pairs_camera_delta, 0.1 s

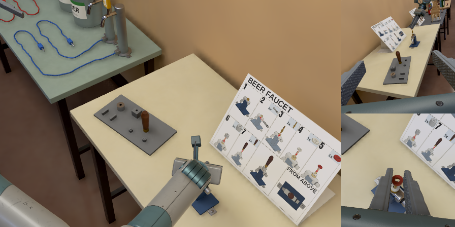R 93 155 1270, 15 0 99, 98 16 -15, 21. L -579 -313 1492, 87 45 -20, -48 70 -53, 128. Base. Camera 1209, 0 -68 -73

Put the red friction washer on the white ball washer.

R: position x=+0 y=+0 z=+1 rotation rx=+0.5 ry=-0.4 rz=+0.4 grip=-4 | L: position x=+0 y=+0 z=+0 rotation rx=+0.0 ry=+0.0 rz=+0.0
